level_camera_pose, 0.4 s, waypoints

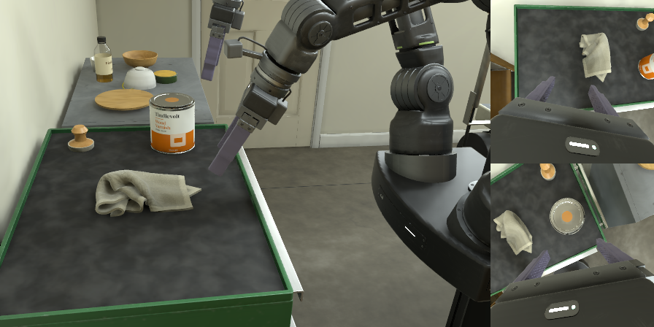R -64 323 1129, -21 98 1, 5 0 100, 110. L -21 375 776, -47 88 5, 12 0 99, 80. Camera 1489, 2 45 89, 100 -5 0
R484581532479598501505500600110 L495594444453588505512500599080

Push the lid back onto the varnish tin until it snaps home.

done
